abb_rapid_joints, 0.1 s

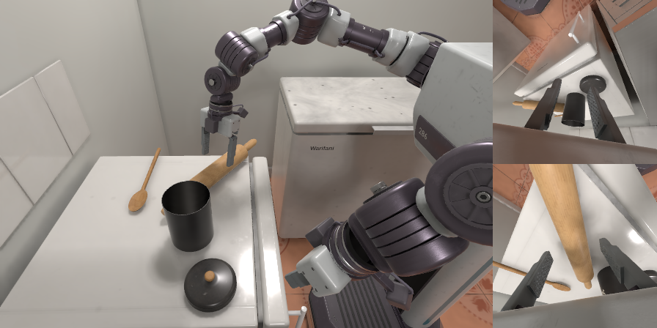R joints 109 16 -125 68 -58 28 94, 651 -140 79, 11 14 -98, -79 61 0, 86. L joints 131 62 -123 120 -59 15 99, 483 266 152, 25 -32 -91, 78 62 0, 46. Torso joints 676. Camera 586 499 563, -3 -78 -63, -100 3 1
T_ROB_R: MoveAbsJ [109.3,16.2,-124.9,67.8,-57.8,27.7,93.9], vmax, fine, tool0;
T_ROB_R: g_MoveTo 85.7;
T_ROB_L: MoveAbsJ [130.8,61.5,-123.1,119.9,-59.1,15.2,99.4], vmax, fine, tool0;
T_ROB_L: g_MoveTo 46.0;
Set_torso [676.1];

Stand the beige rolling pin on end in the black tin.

T_ROB_R: MoveAbsJ [108.3,15.8,-125.1,66.9,-57.3,27.4,93.7], vmax, fine, tool0;
T_ROB_R: g_MoveTo 82.7;
